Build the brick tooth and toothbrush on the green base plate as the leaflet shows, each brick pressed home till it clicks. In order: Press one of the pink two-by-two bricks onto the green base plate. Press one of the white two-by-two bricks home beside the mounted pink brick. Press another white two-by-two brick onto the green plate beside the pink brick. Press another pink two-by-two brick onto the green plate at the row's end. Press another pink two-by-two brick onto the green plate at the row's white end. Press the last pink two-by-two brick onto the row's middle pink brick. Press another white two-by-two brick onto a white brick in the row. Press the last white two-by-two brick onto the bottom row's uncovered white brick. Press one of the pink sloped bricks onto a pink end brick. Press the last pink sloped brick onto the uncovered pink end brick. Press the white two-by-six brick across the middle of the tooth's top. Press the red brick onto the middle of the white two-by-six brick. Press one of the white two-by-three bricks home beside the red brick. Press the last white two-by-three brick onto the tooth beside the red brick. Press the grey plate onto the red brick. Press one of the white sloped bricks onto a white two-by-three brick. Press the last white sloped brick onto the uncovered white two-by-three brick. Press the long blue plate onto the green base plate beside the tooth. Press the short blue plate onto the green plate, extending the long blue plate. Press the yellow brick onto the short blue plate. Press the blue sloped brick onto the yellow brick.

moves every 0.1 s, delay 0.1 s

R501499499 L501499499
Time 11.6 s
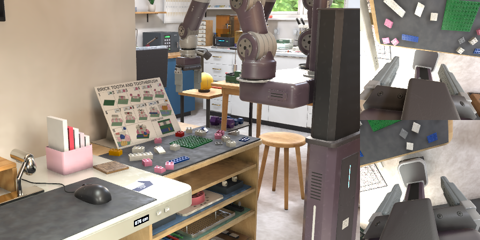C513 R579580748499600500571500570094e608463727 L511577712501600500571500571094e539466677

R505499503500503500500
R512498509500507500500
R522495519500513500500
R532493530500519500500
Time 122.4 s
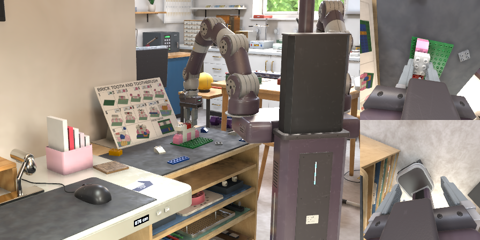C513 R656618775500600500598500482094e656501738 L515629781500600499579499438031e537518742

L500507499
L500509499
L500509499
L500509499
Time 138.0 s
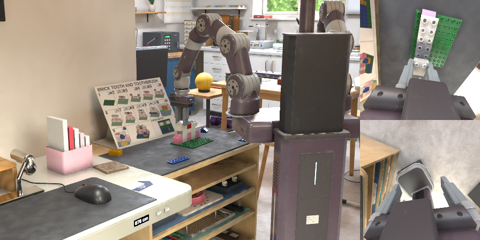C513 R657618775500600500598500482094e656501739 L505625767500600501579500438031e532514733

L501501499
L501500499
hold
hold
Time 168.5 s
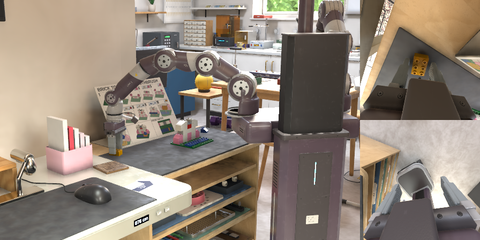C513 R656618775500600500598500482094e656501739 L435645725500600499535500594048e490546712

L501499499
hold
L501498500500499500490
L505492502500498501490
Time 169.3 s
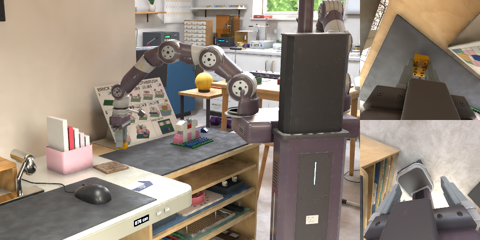C513 R656618775500600500598500482094e656501739 L443636729499600500525500597031e495538714

L561449531500476499500
L564458532500476498500
L564469532501476498500
L564483532501475498500
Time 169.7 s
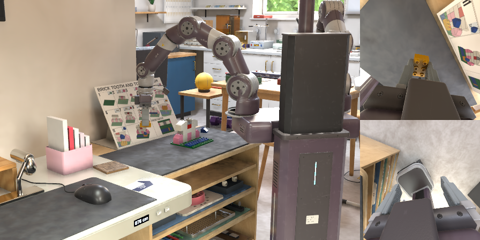C513 R656618775500600500598500482094e656501739 L473616744498600499486500599031e519512719

L564492532501475498500
L564498533501476498500
L565499533501476498500
L565499533501475499500
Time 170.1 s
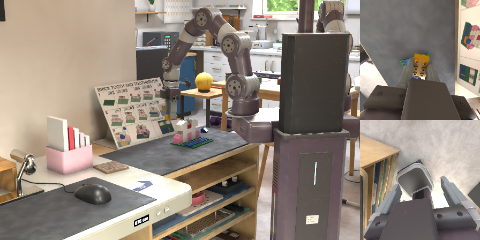C513 R656618775500600500598500482094e656501739 L496614756499600499455500589031e531507722

L563500532501475499500
L558505529501478498500
L551512525501481498500
L535520517501487498500
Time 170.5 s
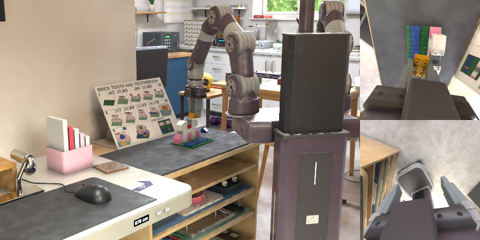C513 R656618775500600500598500482094e656501738 L522616768499600499428500569031e543506728

L519525509501493499500
L507529504
L502529502501499500500
L501528500
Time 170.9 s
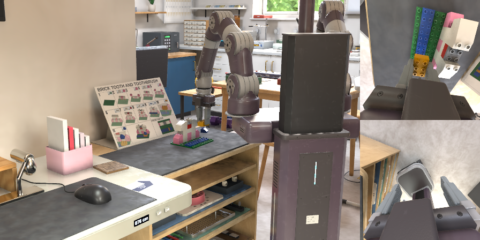C513 R656618775500600500598500482094e656501738 L529627772500600499422501562031e545511736

L500526499
L500519499
L500512499
hold
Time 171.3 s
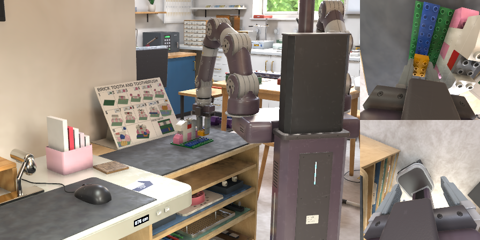C513 R656618775500600500598500482094e656501738 L529638772500600499421500562031e542519743

hold
hold
hold
L500502499
L500505499500500499500
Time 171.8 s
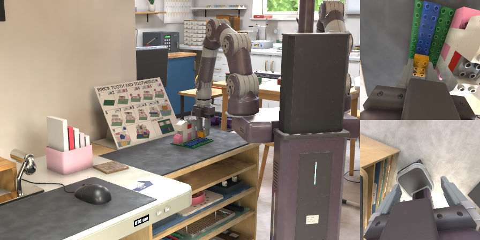C513 R656618775500600500598500482094e656501738 L529638772500600499421500562031e542519743

L500505500
L500503500
L500502499
L500502499
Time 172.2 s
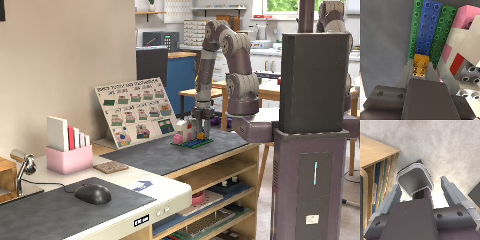C513 R656618775500600500598500482094e656501738 L529640772501600499421501562031e541521744

L500505499
L501507499
L501509499501500500500
L501511499
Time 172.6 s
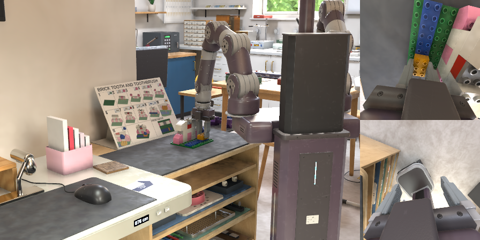C513 R656618775500600500598500482094e656501739 L529641772500600499421500562031e541521745

L501509499
hold
L501504499
L501500499
L501499499
